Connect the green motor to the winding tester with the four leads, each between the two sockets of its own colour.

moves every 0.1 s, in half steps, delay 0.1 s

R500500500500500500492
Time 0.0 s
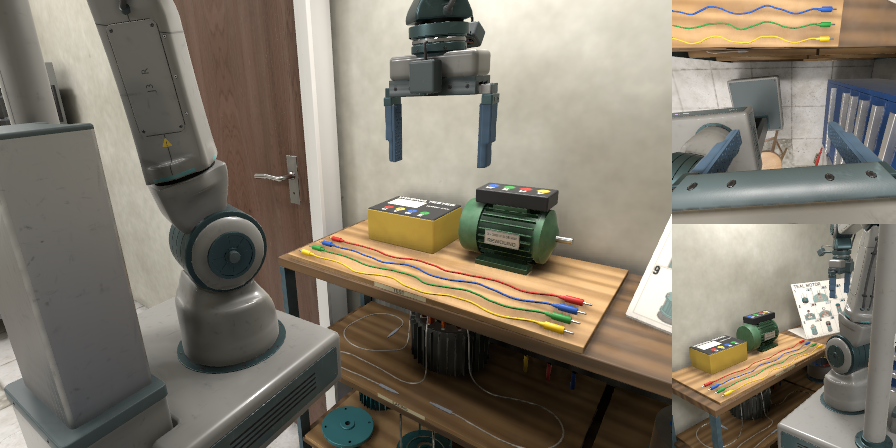C518 R529528388499600500579501439110e442459383

R496506518499506504500
R488514545499518510489
R480524570498528516500
R476528584500532518490
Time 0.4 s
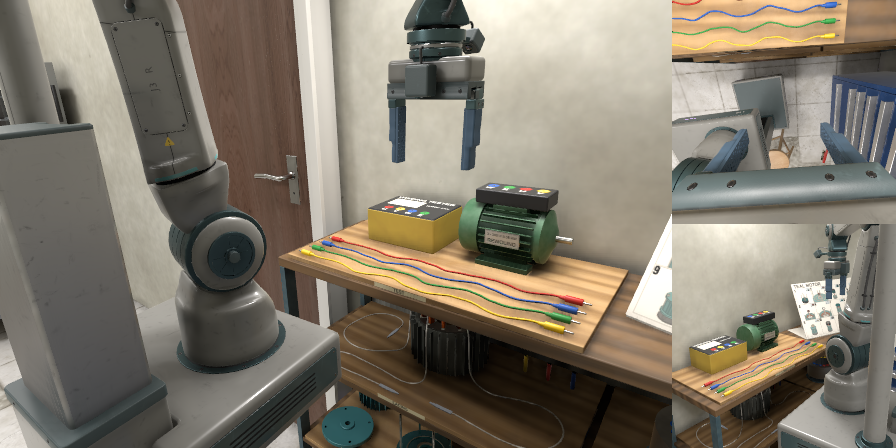C518 R527530396493600499572504431091e445458385

R474530587499534520500
R476530589499536520489
R476530589499536520500
R476530589499534520490
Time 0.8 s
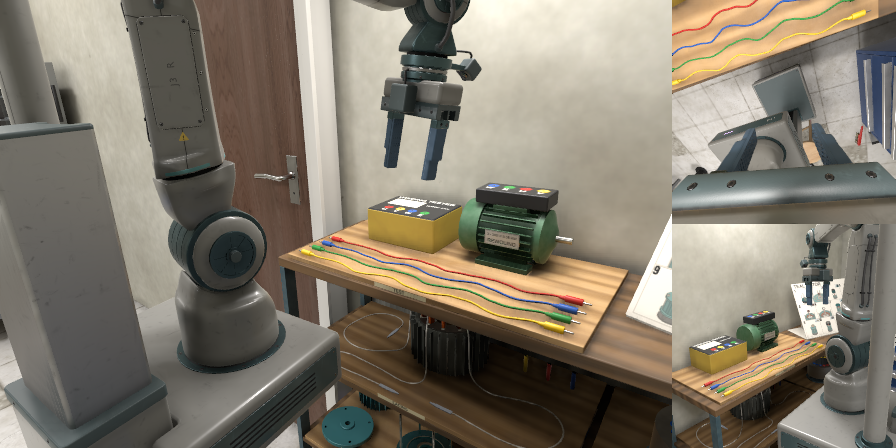C518 R522536414480598501551512415070e452458391

R474528589499534520500
R476528589499536520489
R476530589499536520500
R476530589500536518490
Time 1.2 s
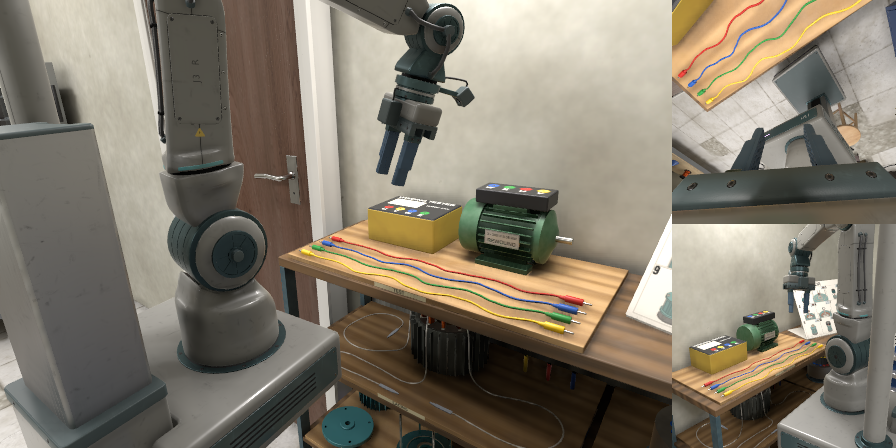C518 R518542430468595506530516406049e457457396

R476530589500534518500
R476528589499536520489
R478528590499536520500
R478528590499536520500
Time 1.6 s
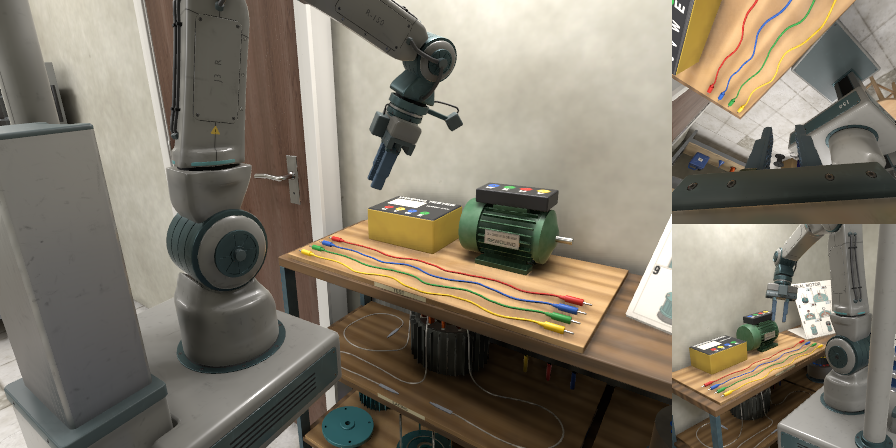C518 R513548448458590514503517401028e465458403

R478528588499534520500
R478528588500534518500
R478530588500536518500
R476534588499536520500
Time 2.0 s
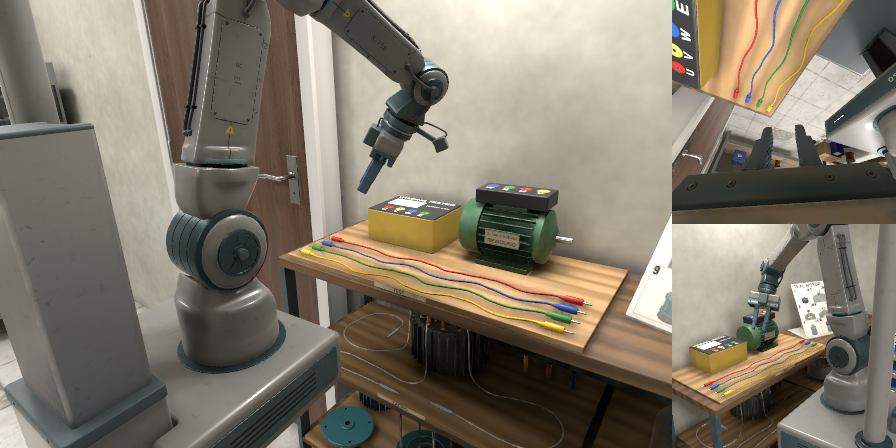C518 R508554469451583526473513405028e473461413

R476538586499536520500
R477544582499536520500
R474552573500536518500
R475560567500536518500
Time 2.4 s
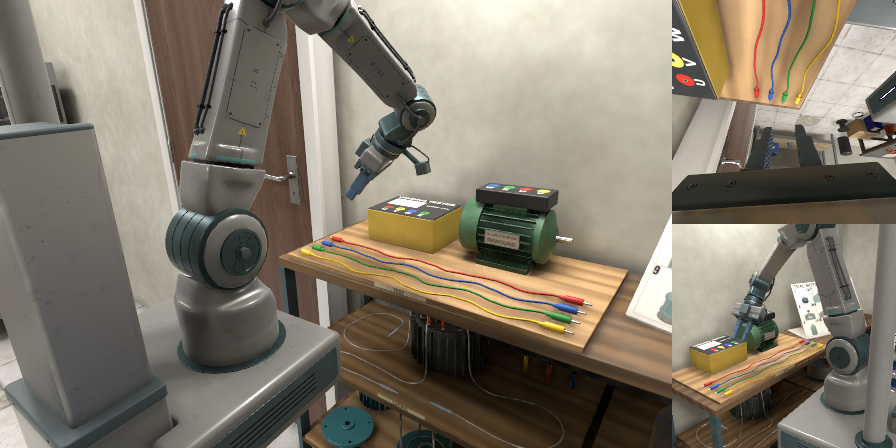C518 R503564486447576537448506415028e478465422

R476568559500532516500
R475576549500526514500
R475572535501518510500
R481560522
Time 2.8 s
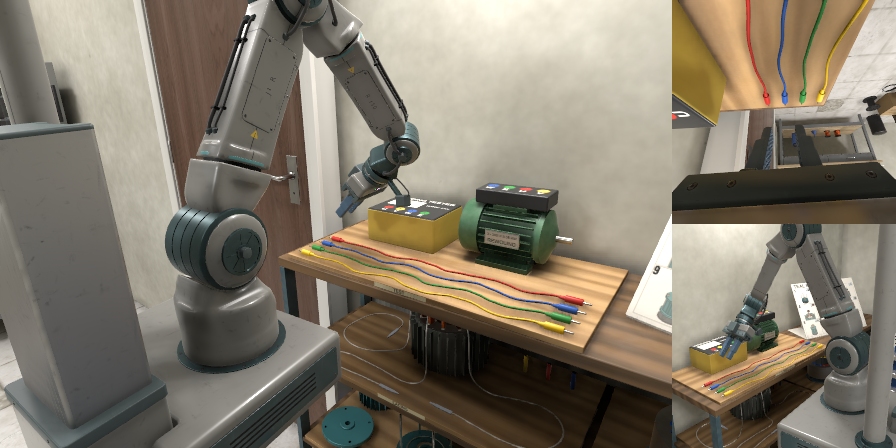C518 R498577495448572546434500425028e483468429

R488538511
R495516503
hold
hold
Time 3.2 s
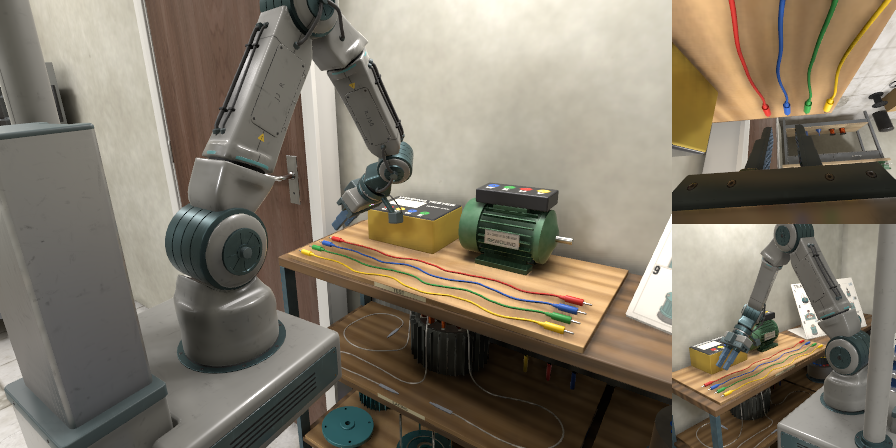C518 R496583498448571548432500426028e487472434

R500502500
R491514505
R480526511
R473536517
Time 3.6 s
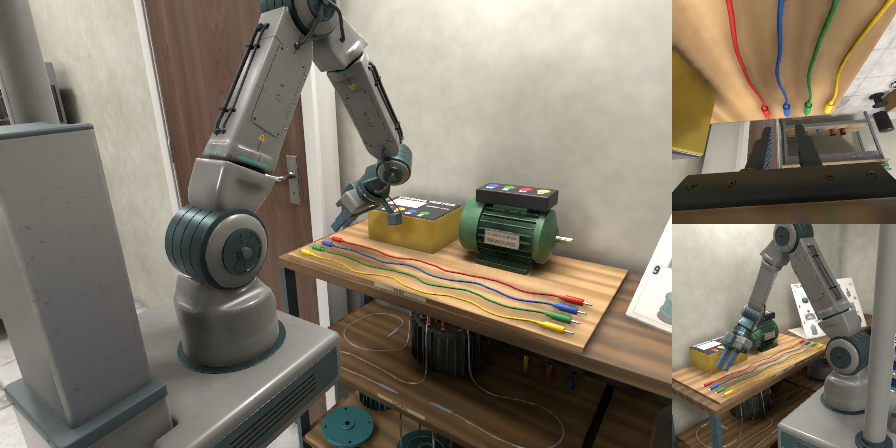C518 R494586499448571548432500426028e487473435

R471542518
R473540517500498500500
R476534515
R482526512
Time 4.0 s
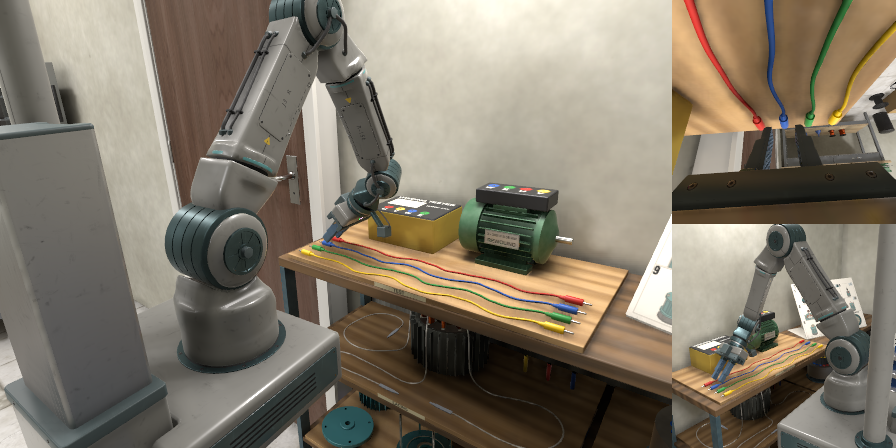C518 R489594502447571547433500426028e489477441

R489520509
R495510505
hold
hold
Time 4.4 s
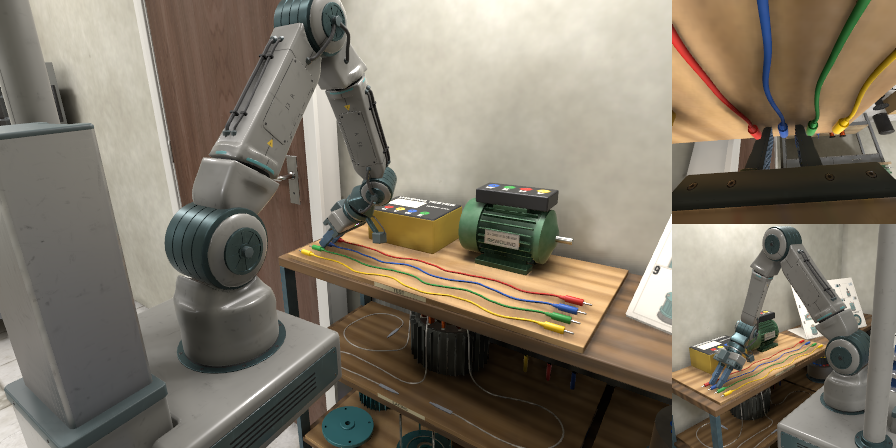C518 R487596503448571547433500426028e490478442

R500500500500500500472
R500500500
hold
hold
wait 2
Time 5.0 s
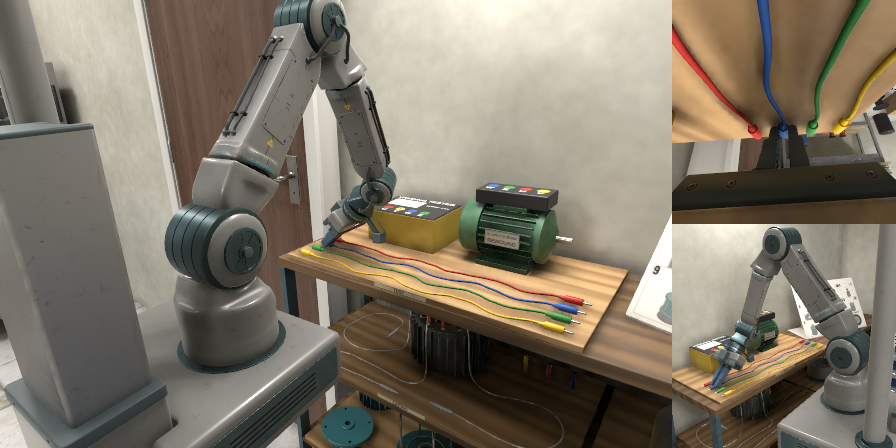C518 R487596504447571547433500426010e490478442

R500464500501498496500
R498432500501494490500
R496424497501486480500
R496440497502480472500
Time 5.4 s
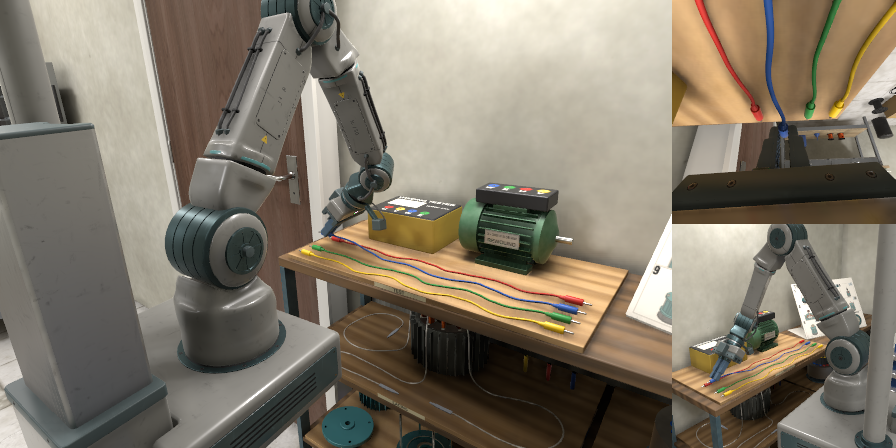C518 R487586503451574545437505423010e483472436

R502450500502476468500
R500452500501476466500
R502454498501476466500
R504456499503476466500
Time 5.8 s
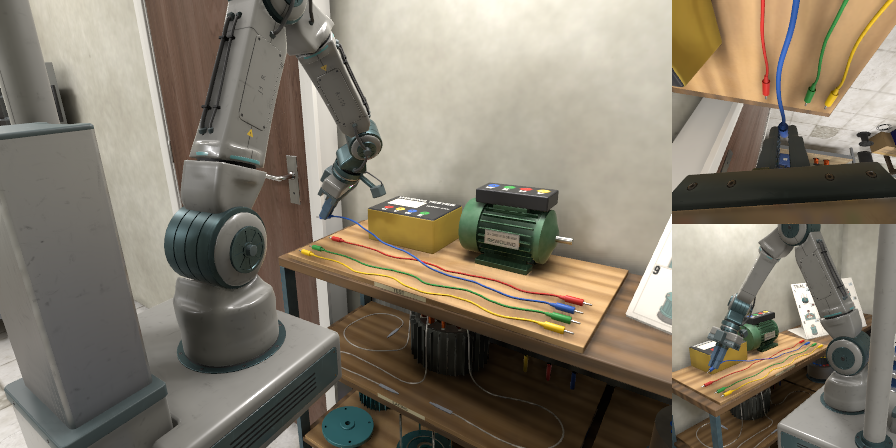C518 R487577503461583539451517414010e475467431

R513456496503476466500
R517458496501476466500
R521462495500476468500
R525466495500476468500
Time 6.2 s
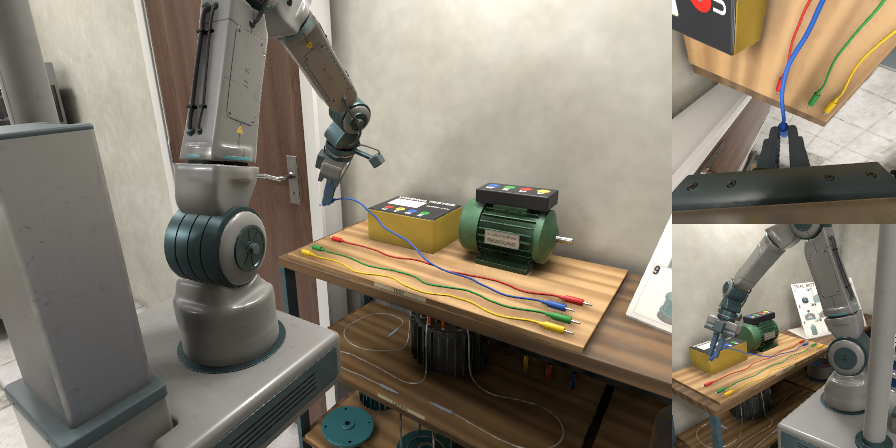C518 R490568502477591534475528407010e467462422

R533468494503478466500
R535472493503478466500
R540478491503476466500
R544484492501476466500
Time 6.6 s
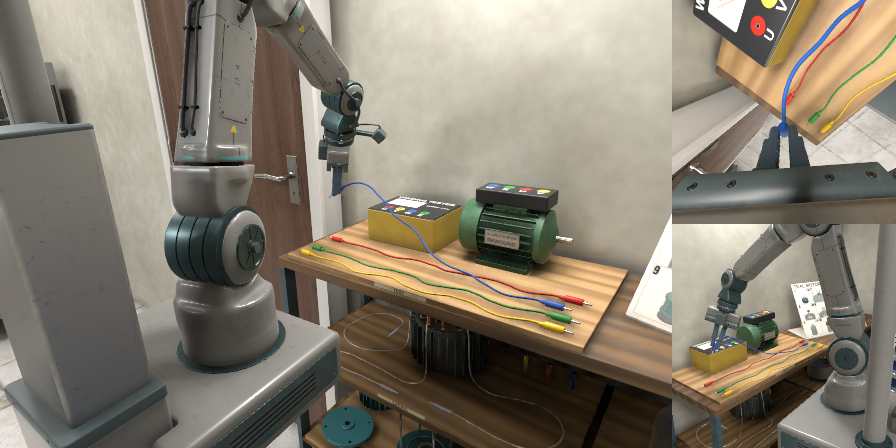C518 R498562501494594533498533406010e463460417

R546488492500476468500
R546492492500478468500
R548494490503478466500
R548496490503476466500
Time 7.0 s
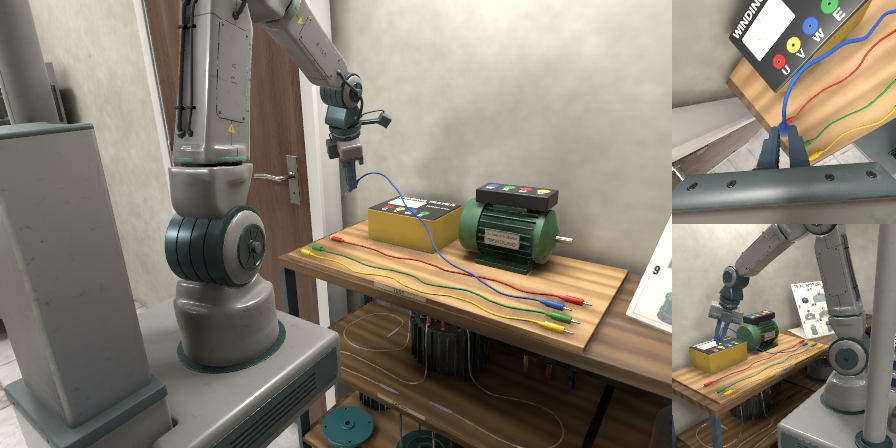C518 R506560499508594533518531407010e462460416

R547496492503476466500
R547496492501478466500
R547498492501478466500
R547496492503476466500
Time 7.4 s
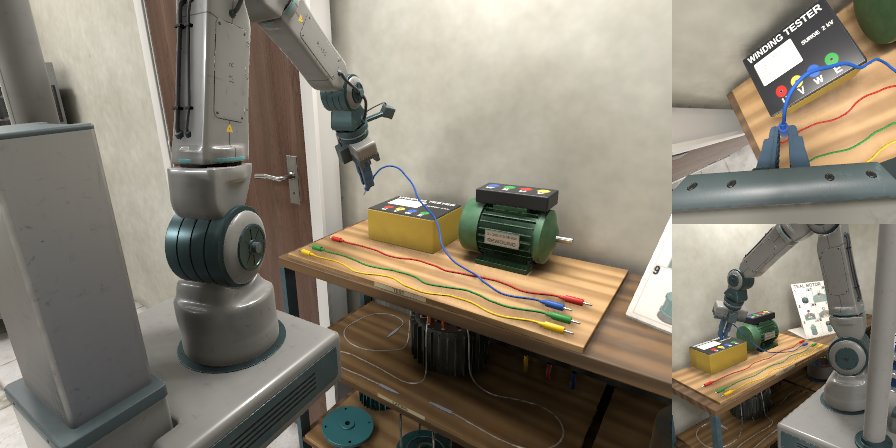C518 R517559498526589538544524413010e462459413

R549498493503476466500
R549498493503478466500
R549502495501478466500
R551504497501476466500
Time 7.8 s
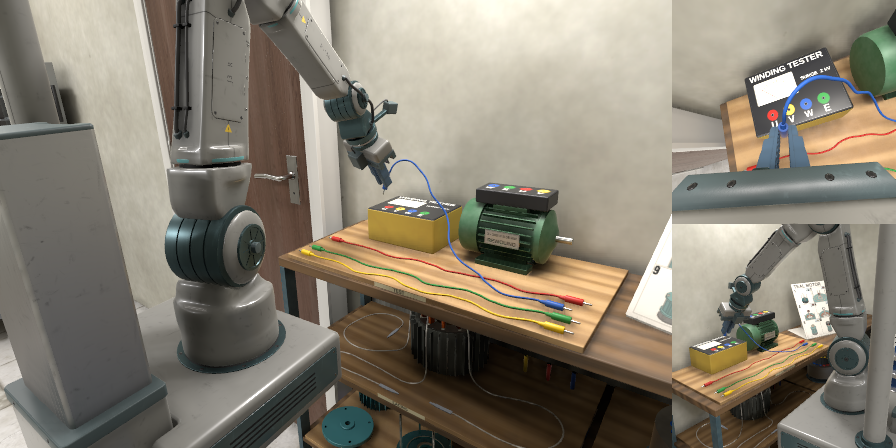C518 R527559496539580544562513423010e462459413

R555510497502478470500
R556516502502482472500
R548526507500488482500
R532530515
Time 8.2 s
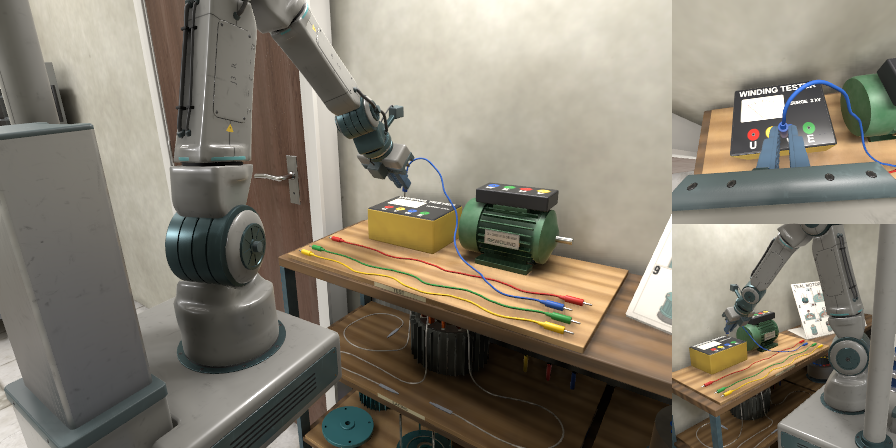C518 R536562496547573550573501431010e464460417

R523522509500500498500
hold
hold
hold
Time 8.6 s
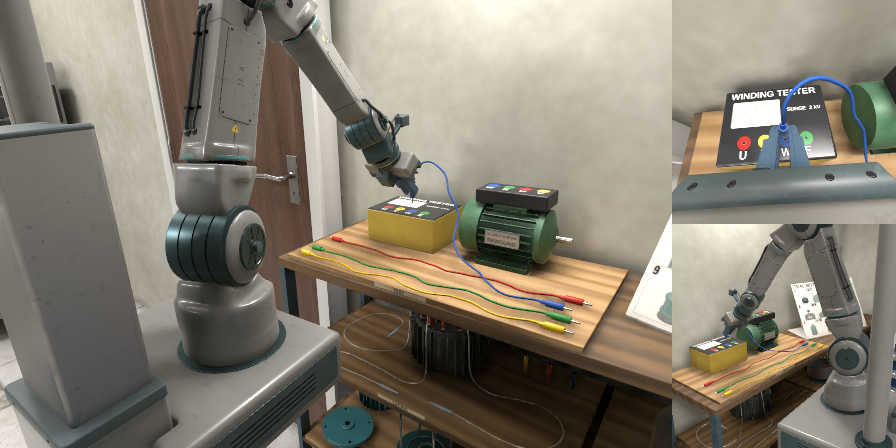C518 R540565498547572551573500432010e467462423

hold
R500510500
R502518500
R502522500
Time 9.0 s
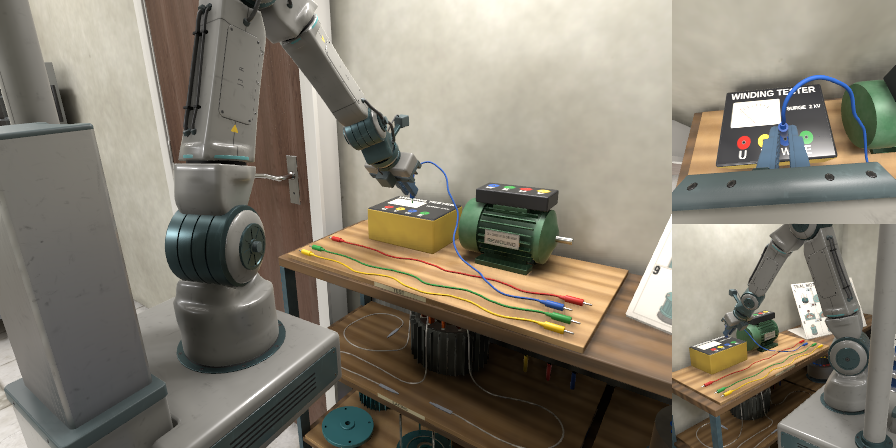C518 R540567498547572551573500432010e467463425

R500520500
R500516500
R500516500
R500514500
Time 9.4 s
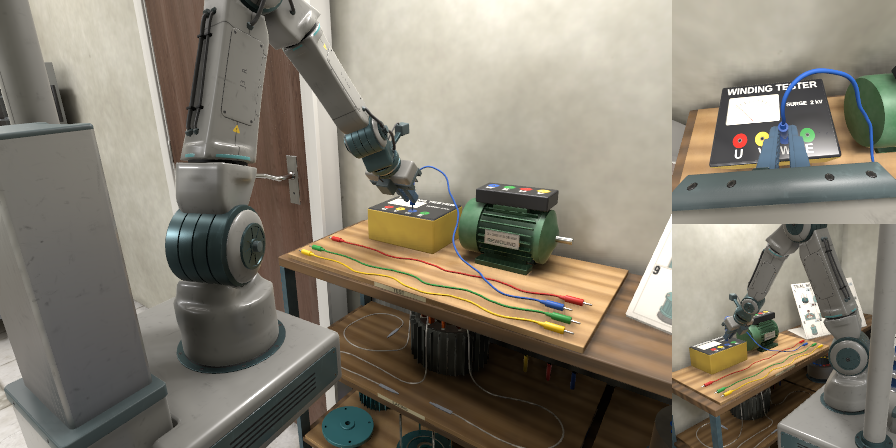C518 R540571498547572551573500432010e468464428

R500514500
R500518500
R500522500500500500500
R500526500
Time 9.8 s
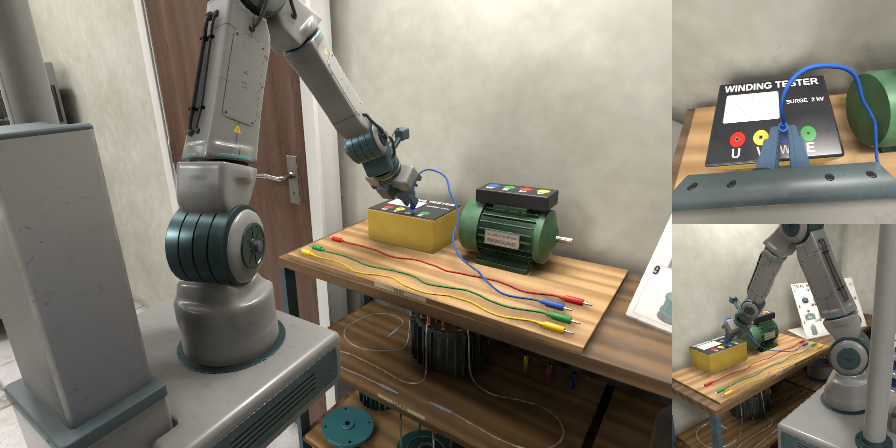C518 R540573498548571552573500432010e468465431

R500532500
R500526500
hold
R500514500
